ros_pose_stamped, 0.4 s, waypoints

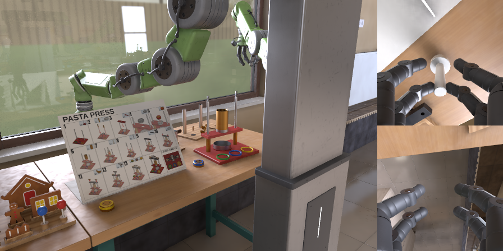R 534 -511 378, -2 -27 -96, 100 -8 0, 39, tips 18 -28 147, 18 27 147, -18 27 146, -18 -27 146. L 620 326 102, 0 0 -100, 64 77 0, 36, tips 19 25 146, 18 -26 146, -18 -14 144, -18 15 143. Base. Camera -515 693 509, 76 -58 -28, -61 -79 -2
right_pose: {position: {x: 0.5336, y: -0.5113, z: 0.3784}, orientation: {x: 0.729, y: 0.671, z: -0.099, w: 0.092}}
right_gripper: {position: 0.0390}
right_thumb: {thumb_x: 0.0184, thumb_y: -0.0276, thumb_z: 0.1467}
right_index: {index_x: 0.0184, index_y: 0.0274, index_z: 0.1468}
right_middle: {middle_x: -0.0184, middle_y: 0.0269, middle_z: 0.1463}
right_ring: {ring_x: -0.0184, ring_y: -0.0270, ring_z: 0.1465}
left_pose: {position: {x: 0.6200, y: 0.3257, z: 0.1025}, orientation: {x: 0.339, y: 0.941, z: 0.002, w: 0.002}}
left_gripper: {position: 0.0356}
left_thumb: {thumb_x: 0.0188, thumb_y: 0.0254, thumb_z: 0.1464}
left_index: {index_x: 0.0184, index_y: -0.0261, index_z: 0.1463}
left_middle: {middle_x: -0.0184, middle_y: -0.0141, middle_z: 0.1435}
left_ring: {ring_x: -0.0184, ring_y: 0.0148, ring_z: 0.1435}
base: {forward: 0.0000, left: 0.0000, turn_left: 0.000}

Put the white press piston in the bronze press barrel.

right_pose: {position: {x: 0.5332, y: -0.5119, z: 0.3784}, orientation: {x: 0.729, y: 0.671, z: -0.098, w: 0.093}}
right_gripper: {position: 0.0388}
right_thumb: {thumb_x: 0.0184, thumb_y: -0.0275, thumb_z: 0.1468}
right_index: {index_x: 0.0184, index_y: 0.0273, index_z: 0.1468}
right_middle: {middle_x: -0.0184, middle_y: 0.0273, middle_z: 0.1471}
right_ring: {ring_x: -0.0184, ring_y: -0.0266, ring_z: 0.1466}
left_pose: {position: {x: 0.6437, y: 0.2391, z: 0.1636}, orientation: {x: 0.338, y: 0.941, z: 0.001, w: 0.002}}
left_gripper: {position: 0.0358}
left_thumb: {thumb_x: 0.0188, thumb_y: 0.0256, thumb_z: 0.1464}
left_index: {index_x: 0.0184, index_y: -0.0264, index_z: 0.1464}
left_middle: {middle_x: -0.0184, middle_y: -0.0006, middle_z: 0.1377}
left_ring: {ring_x: -0.0184, ring_y: 0.0012, ring_z: 0.1377}
